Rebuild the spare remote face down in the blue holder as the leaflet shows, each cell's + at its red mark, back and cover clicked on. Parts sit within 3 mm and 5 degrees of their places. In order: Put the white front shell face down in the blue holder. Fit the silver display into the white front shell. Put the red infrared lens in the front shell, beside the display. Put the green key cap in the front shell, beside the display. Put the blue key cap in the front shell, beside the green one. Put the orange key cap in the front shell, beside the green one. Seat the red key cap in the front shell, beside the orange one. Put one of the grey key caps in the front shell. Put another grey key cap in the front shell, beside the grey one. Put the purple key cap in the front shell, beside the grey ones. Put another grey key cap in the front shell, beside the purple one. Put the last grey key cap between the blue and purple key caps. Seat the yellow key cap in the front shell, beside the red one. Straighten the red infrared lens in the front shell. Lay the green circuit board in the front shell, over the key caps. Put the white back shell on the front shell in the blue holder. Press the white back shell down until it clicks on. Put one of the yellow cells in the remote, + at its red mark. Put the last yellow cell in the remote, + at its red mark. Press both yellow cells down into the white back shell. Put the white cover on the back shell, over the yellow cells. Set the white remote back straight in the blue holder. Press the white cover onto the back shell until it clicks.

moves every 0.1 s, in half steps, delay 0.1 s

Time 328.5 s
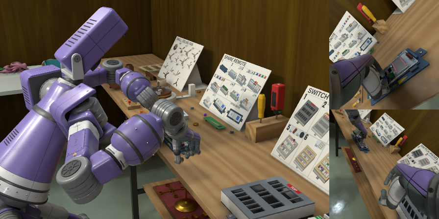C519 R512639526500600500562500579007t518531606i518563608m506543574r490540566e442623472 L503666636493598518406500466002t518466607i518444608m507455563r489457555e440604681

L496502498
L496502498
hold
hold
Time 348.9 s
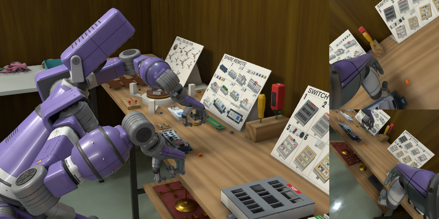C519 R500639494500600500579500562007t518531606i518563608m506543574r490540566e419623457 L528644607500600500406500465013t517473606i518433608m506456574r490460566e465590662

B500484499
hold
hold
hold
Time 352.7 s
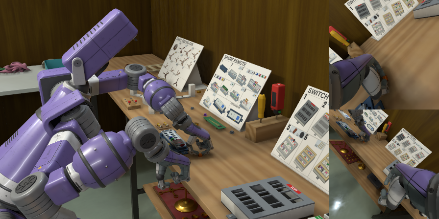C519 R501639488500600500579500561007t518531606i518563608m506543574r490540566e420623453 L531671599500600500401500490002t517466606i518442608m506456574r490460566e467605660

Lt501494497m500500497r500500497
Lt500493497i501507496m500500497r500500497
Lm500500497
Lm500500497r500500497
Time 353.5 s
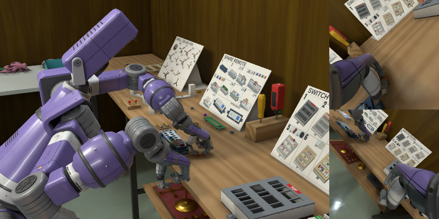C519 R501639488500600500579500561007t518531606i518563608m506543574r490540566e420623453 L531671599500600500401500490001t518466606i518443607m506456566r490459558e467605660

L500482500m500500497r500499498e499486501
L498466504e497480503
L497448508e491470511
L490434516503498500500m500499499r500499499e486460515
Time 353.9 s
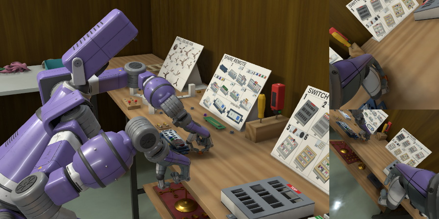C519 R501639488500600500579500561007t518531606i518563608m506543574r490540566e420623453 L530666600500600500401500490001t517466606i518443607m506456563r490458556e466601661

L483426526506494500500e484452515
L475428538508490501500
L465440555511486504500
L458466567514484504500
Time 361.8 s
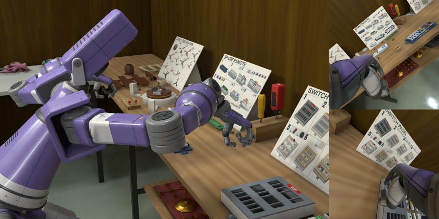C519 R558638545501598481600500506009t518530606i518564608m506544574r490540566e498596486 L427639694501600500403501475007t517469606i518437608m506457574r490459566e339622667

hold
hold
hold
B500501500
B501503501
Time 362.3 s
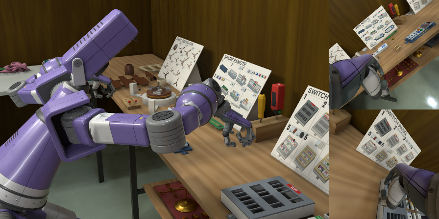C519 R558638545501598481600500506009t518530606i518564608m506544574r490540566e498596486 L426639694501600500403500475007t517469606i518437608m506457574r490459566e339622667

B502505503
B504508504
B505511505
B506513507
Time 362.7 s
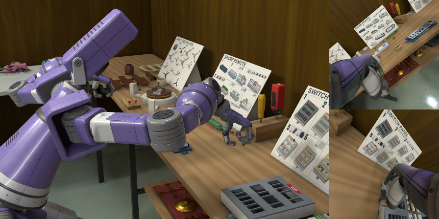C519 R558638549501598481600500506009t518530606i518564608m506544574r490540566e499596490 L425639697500600500404500474007t517469606i518437608m506457574r490459566e339622669

B506515508
B507518509
B508520510
B510522511
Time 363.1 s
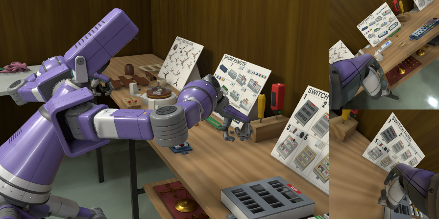C519 R559638560502598481600500509009t518530606i518564608m506544574r490540566e501596501 L423639705500600500404500471007t517469606i518437608m506457574r490459566e336622676

B511525512
B511528514
B511528515
B513531516
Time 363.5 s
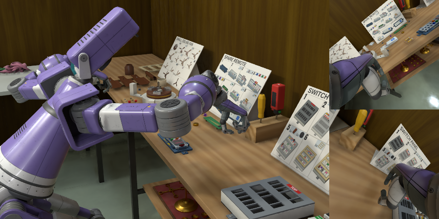C519 R559638578502598481599500512009t518530606i518564608m506544574r490540566e504596516 L418640718500600500405500468007t517469606i518437608m506457574r490459566e332622685

B514533516
B515535517
B515535518
R499500499 B515537519
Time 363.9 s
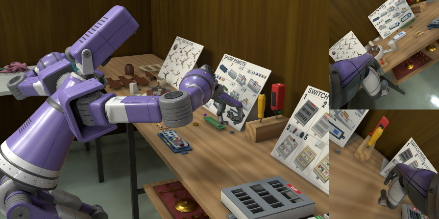C519 R559638601503598481599500517009t518530606i518564608m506544574r490540566e507596537 L411640733500600500407500463007t517469606i518437608m506457574r490459566e327622697

B515538519
B516539520
B516540520
B517541521
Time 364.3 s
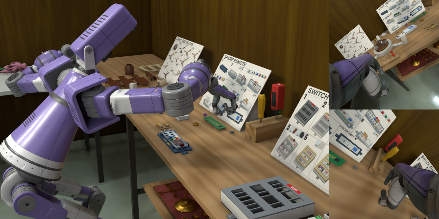C519 R557638627505598481597500523009t518530606i518564608m506544574r490540566e509596561 L402640751501600500409500458007t517469606i518437608m506457574r490459566e320622710

B517542521
B517542521
B517542521
B518543522
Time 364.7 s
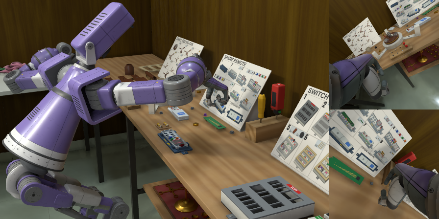C519 R554638655506598482596500529009t518530606i518564608m506544574r490540566e509596587 L392640770501600500412500453007t517469606i518437608m506457574r490459566e312622724

B518543522
B517542521
B517542521
B517541521
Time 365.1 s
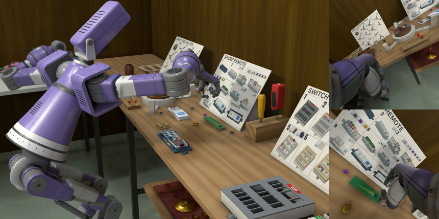C519 R548638684507598482594500534009t518530606i518564608m506544574r490540566e508596613 L379640788501600500415500447007t517469606i518437608m506457574r490459566e303622738

B517541521
B517541520
B516540520
B516538519
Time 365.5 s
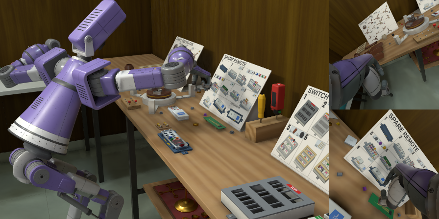C519 R542638711508598482592500540009t518530606i518564608m506544574r490540566e506596637 L367640805501600500418500443007t517469606i518437608m506457574r490459566e294622750

B515537519
B514535517
B514533517
B513531516
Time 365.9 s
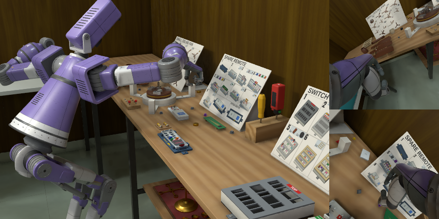C519 R534638735509598483589500545009t518530606i518564608m506544574r490540566e502596659 L355639820501600500421500438007t517469606i518437608m506457574r490459566e285622761

B512530516
B512529515
B512527513
B510524512
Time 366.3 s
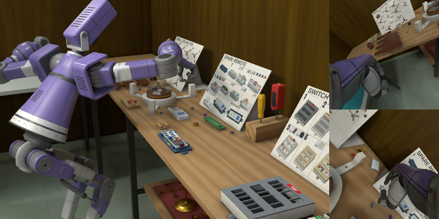C519 R527638755510598483587500549009t518530606i518564608m506544574r490540566e499596676 L344640831501600500424500435007t517469606i518437608m506457574r490459566e277622769

B509522511
B508520510
B507517509
B506515508
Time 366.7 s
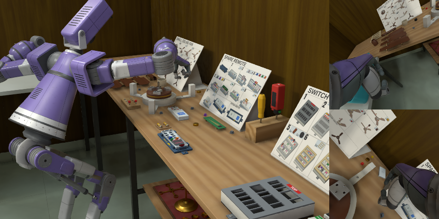C519 R522638768510598484586500551009t518530606i518564608m506544574r490540566e496596689 L336640839501600500426500432007t517469606i518437608m506457574r490459566e272622774

B506512506
B505510505
B503507503
B502505502
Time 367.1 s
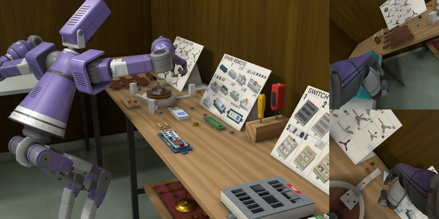C519 R519638776510598484585500553009t518530606i518564608m506544574r490540566e494596695 L332640843501600500427500431007t517469606i518437608m506457574r490459566e269622777

hold
hold
hold
hold
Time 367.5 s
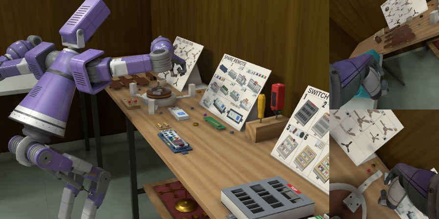C519 R518638777510598484585500553009t518530606i518564608m506544574r490540566e494596695 L331640844500600500428500431007t517469606i518437608m506457574r490459566e268622778

hold
hold
R508506512
R520514528
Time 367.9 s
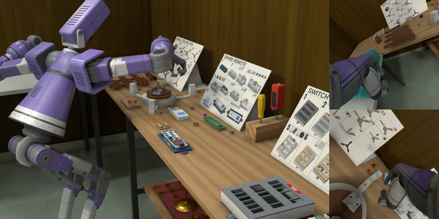C519 R519639777510598484585500553009t518530606i518564608m506544574r490540566e494597696 L331639844500600500428500431007t517469606i518437608m506457574r490459566e268622778

R535526552500498500500
R548536570500496500500
R553550578
R555562580e492520582
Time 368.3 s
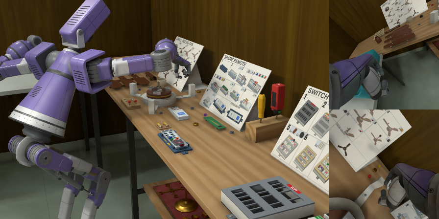C519 R527646790510598484584501554009t518530606i518564608m506544574r490540566e495600709 L331640844500600500428500431007t517469606i518437608m506457574r490459566e268622778

R548572572501498499500
R538572558
R526562538
R517544525
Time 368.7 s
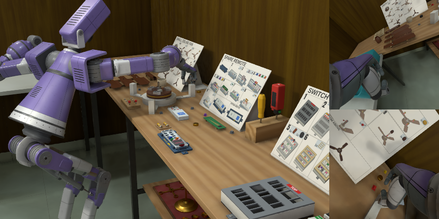C519 R536660803509598484583501555009t518530606i518564608m506544574r490540566e492606723 L331640844500600500428500431007t517469606i518437608m506457574r490459566e268622778

R509520510
hold
hold
R500500500
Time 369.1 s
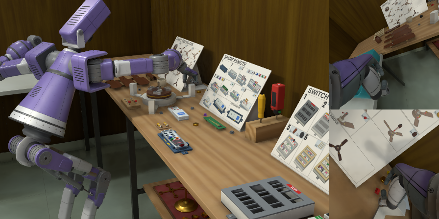C519 R537663804510598484583500555009t518530606i518564608m506544574r490540566e492607725 L331640844500600500428500431007t517469606i518437608m506457574r490459566e268622778

R500500500499500501500
R503502500494496508500
R506502498489494515500
R504502499491496514500
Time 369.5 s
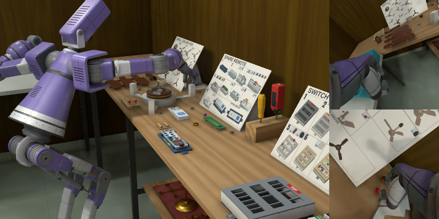C519 R537663804505598480582507557009t518530606i518564608m506544574r490540566e491607727 L331640844500600500428500431007t517469606i518437608m506457574r490459566e268622778

hold
hold
hold
R499510499
R500522497
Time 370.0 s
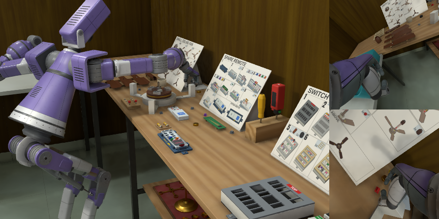C519 R537663803503598479582510557009t518530606i518564608m506544574r490540566e491608729 L331640844500600500428500431007t517469606i518437608m506457574r490459566e268622778

R500532497
R501532499
R500526500
R500518500
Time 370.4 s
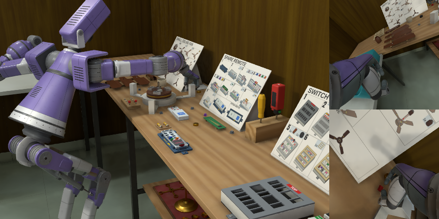C519 R537669803503598479582510557009t518530606i518564608m506544574r490540566e490611729 L331640844500600500428500431007t517469606i518437608m506457574r490459566e268622778

hold
hold
hold
R499500501t500505500i500495500
R500500503
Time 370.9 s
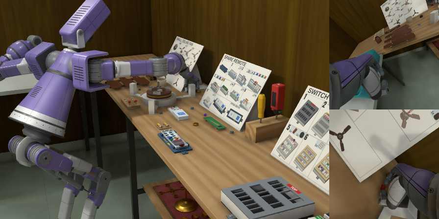C519 R537671803503598479582510557008t518530606i518563608m506544574r490540566e490611729 L331640844500600500428500431007t517469606i518437608m506457574r490459566e268622778

Ri501495500
Rt500501500
Rt500500499i501497498
R500502500t500503498i500494497m500500497r500500497
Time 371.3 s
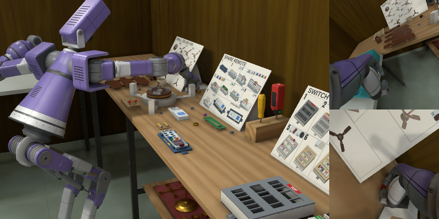C519 R537671803503598479582510557003t518534606i519560609m506544574r490540566e490611729 L331640844500600500428500431007t517469606i518437608m506457574r490459566e268622778

Rt501506497i501493496
Rm500500497r500500497
Rt501507497i501492496m500500497r500500497
Rt501507497i501493497m500500497
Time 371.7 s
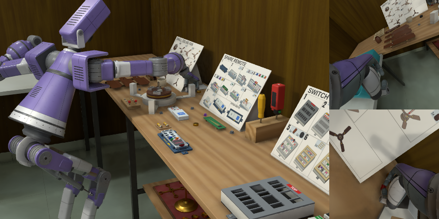C519 R537671803503598479582510557001t518534605i519557607m507544571r490540563e490611729 L331640844501600500428500431007t517469606i518437608m506457574r490459566e268622778

Rm500500497r500500497
Rm500500497r500501497
Rm500500497
Rm500500497r500501497
